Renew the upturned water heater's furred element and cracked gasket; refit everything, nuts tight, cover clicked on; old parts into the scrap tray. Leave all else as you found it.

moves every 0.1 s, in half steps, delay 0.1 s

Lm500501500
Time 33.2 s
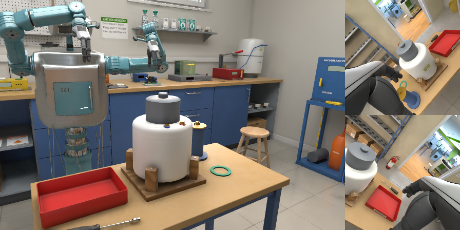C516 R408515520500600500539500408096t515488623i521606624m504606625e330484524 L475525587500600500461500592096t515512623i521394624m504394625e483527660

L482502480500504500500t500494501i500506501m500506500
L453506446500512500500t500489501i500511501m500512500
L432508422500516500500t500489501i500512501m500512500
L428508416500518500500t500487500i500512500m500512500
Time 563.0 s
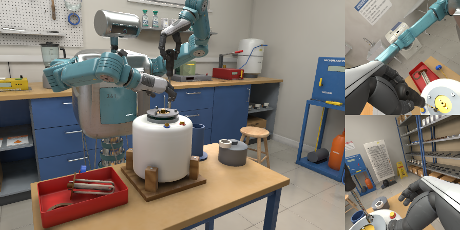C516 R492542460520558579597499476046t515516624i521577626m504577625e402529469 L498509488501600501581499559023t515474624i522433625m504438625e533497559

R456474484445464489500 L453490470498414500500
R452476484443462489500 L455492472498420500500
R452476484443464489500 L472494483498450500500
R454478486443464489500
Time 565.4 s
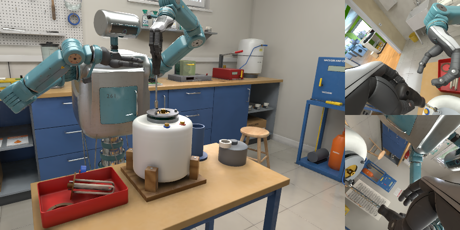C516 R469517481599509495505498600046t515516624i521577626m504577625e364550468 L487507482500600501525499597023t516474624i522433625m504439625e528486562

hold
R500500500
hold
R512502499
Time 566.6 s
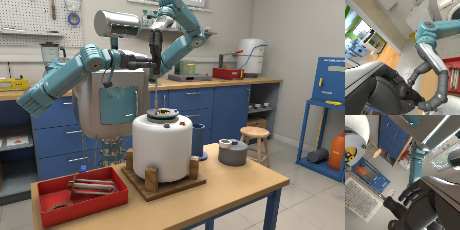C516 R484517481600505500500498600046t515516624i521577626m504577625e379551467 L487507482500600501525499597023t516474624i522433625m504439625e528486562

hold
Rt500506500i500494500m500495500
hold
Rt500506500i500494500m500495500
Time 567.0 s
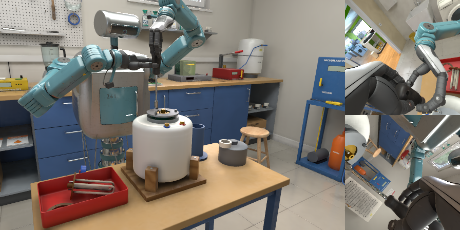C516 R485517481600504500500497600044t515517624i521576626m504576625e380551467 L487507482500600501525499597023t516474624i522433625m504439625e528486562

Rt500505500i500493500m501500500
Rt500504500i500493500
Rt500504500i500498500
Rt500504500i500499499
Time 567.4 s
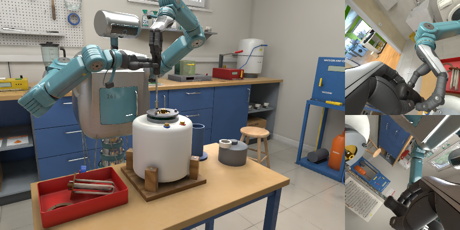C516 R485517481600504500500497600032t515524624i521569626m504574625e380551467 L487507482500600501525499597023t516474624i522433625m504439625e528486562

Rt500504500
Rt500504500m499500500
Rt500504500
Rt500504500i500499500
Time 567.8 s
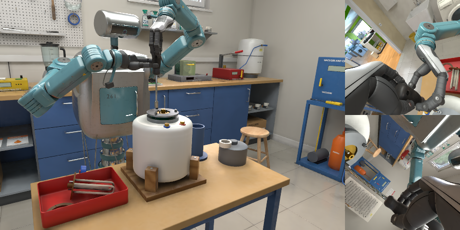C516 R485517481600504500500497600028t516529625i521570626m504574625e380552467 L487507482500600501525499597023t516474624i522433625m504439625e528486562

Rt500500499i500498500m500499500
Rt500510497i499491498m500496499
Rt502520493i499484496m501492498
Rt503527490i499480494m501490497
hold
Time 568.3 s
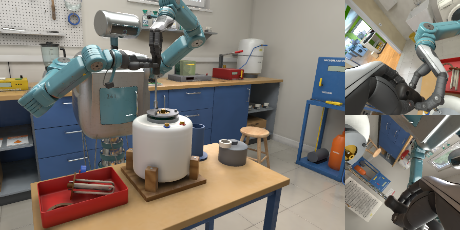C516 R485518481600504500500497600024t515531624i521569626m504572625e380552467 L487507482500600501525499597023t515474624i522433625m504438625e528486562

Ri499481494m500491497
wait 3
Rt502519493i500485496m500493498
Rt500507498i500495499m500498499
Rt500499500i500501500m500501500 Li498523492m501509496
Rt500499500m500501500
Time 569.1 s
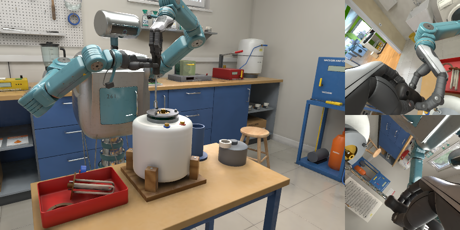C516 R485517481600505500500497600024t515531624i521569626m504572625e380551467 L487507482499600501525499597023t515474624i522433625m504438625e528486562

Rt500498500i500502500m500502500
Rt500498500i500502500m500502500
Rt500493500i500505500m500506500
Rt500491500
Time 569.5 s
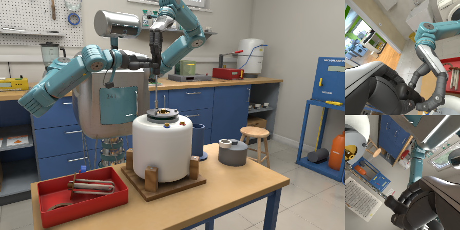C516 R485517481600504500500497600030t515529624i521572626m504575625e380551467 L487507482500600501525499597024t516474624i520433625m505438625e528486562

Ri500502500m500503500
Rm500499500
R496500500t500495500i500502500m500499500
R470498499e470496499
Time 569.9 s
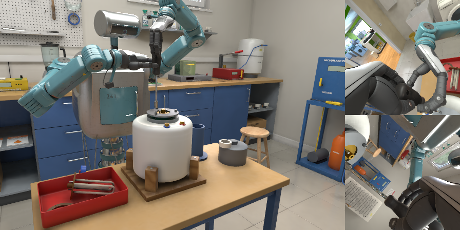C516 R485517481600504500500497600041t515520624i521575626m504578625e380551467 L487507482500600501525499597024t516474624i520433625m505438625e528486562

R444496499m500499500
R430496499 Lt502467487
R433500496502502504500
R456504482506516524500
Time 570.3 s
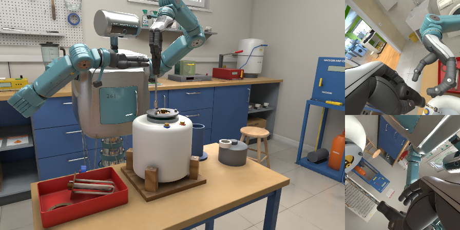C516 R473517481600505499501497600045t515517624i521577626m504577625e371552468 L486507482500600501525499597024t516474624i520433625m505438625e528486562

R479510466510530543500
R492512457511538553500
R496512456513538557500e487412487
R496514454515538557500e499416492
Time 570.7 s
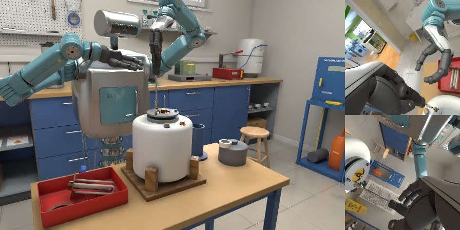C516 R468520473592535480524493597045t515517624i521577626m504577625e361542466 L487507482500600501525499597024t516474624i520433625m505438625e528486562

R495514452519538554500
R495514452523538552500
R497516452527538550500
R499516452531538547500
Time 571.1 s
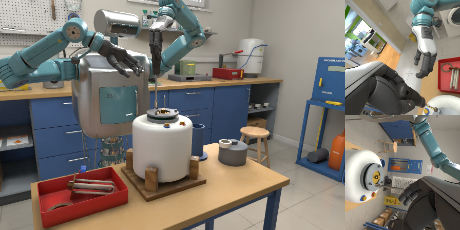C516 R466525463563570467552494585045t515517624i521577626m504577625e364526465 L487507482500600501525499597024t516474624i520433625m505438625e528486562

R499516452534538545500 Lt502468488i500523491
R502516454536538543500
R508518459540538538500
R517518470543538534500e559474506
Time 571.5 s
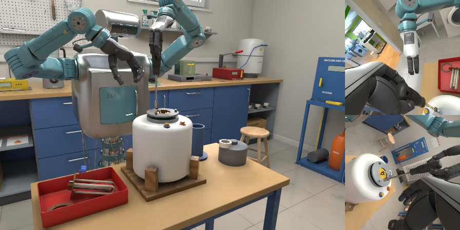C516 R465529453529593477575494566045t515517624i521577626m504577625e374518465 L487507482500600501525499597023t515474624i522433625m505438625e528486562

R524518480547536530500e559482510
R531518491548536524500
R538518500552536517500
R545522508553536513500
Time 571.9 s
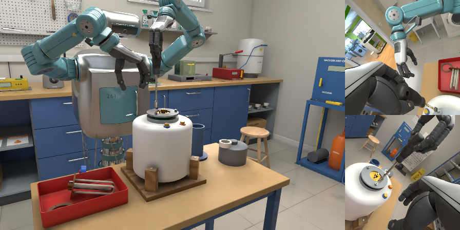C516 R469533451507599507591490541045t515517624i521577626m504577625e387514466 L487507482500600501525499597023t515474624i522433625m505438625e528486562

R547522512555534511500
R548522514555534511500
R546522514555536511500
R546522516555536511500
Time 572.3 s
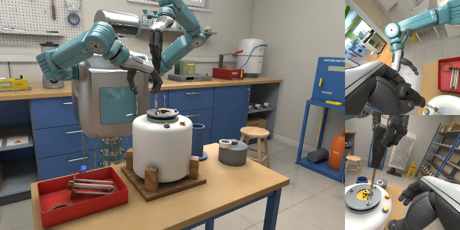C516 R479537454506589545599487511045t515517624i521577626m504577625e398519468 L487507482500600501525499597023t515474624i522433625m505438625e528486562

R546522516557536511500
R546524516557536511500e506536501
R542524514553534511500
R525516510533522507500
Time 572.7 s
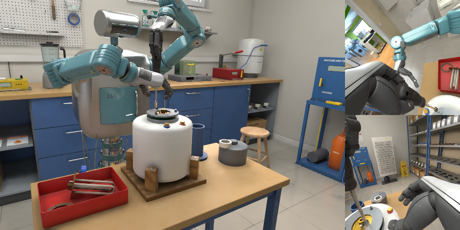C516 R489541459516564575598497482045t515517624i521577626m504577625e403526469 L487507482500600501525499597023t515474624i522433625m505438625e528486562

hold
hold
Lt505468488
R500500500500500500500
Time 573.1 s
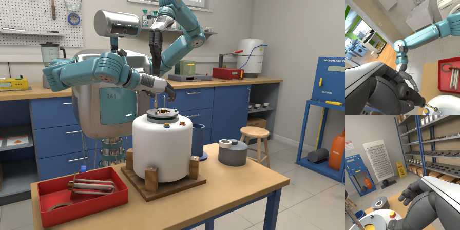C516 R491542460520557580597500475045t515517624i521577626m504577625e402529468 L487507482500600501525499597023t515474624i522433625m505438625e528486562

L500500500500482500500
L498502500500448500500
L498502500500424498500e463452514
L498502500500418498500
